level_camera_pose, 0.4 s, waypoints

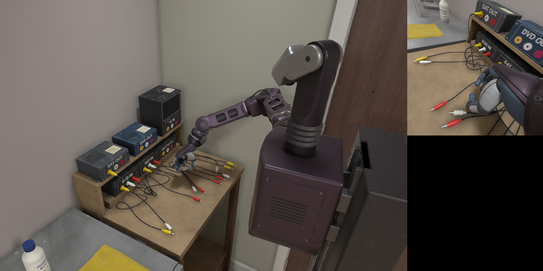R -51 723 925, 14 92 -35, -99 15 -2, 10, tips 14 23 90, 14 56 91, 5 36 62, -8 34 56, -18 33 50. Base. Camera 1619, 1 51 86, 100 -3 0
R487681481514592465401515498010t500500500i500500500m500500500r500500500l500500500 B500500500

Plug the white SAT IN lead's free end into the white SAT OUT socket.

R495696486511594468405500468010t500500501m499500500
